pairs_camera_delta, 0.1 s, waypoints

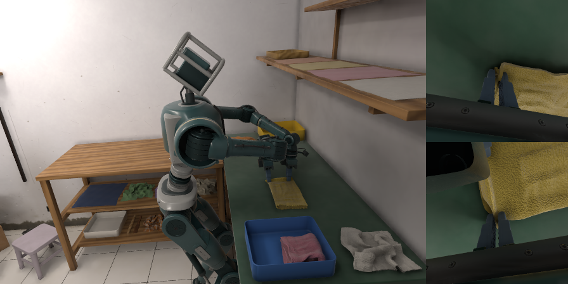R 291 194 1394, 15 95 26, -4 27 -96, 7. L 391 189 1390, -2 97 26, -2 26 -97, 8. Base. Camera 723, -7 -93 -36

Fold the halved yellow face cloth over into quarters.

R: position x=+0 y=-5 z=-16 rotation rx=-0.4 ry=+0.0 rz=+0.2 grip=-2 | L: position x=-1 y=-4 z=-15 rotation rx=+0.1 ry=-0.2 rz=+0.1 grip=-4 | base forward=+0 left=+0 turn_left=+0.0
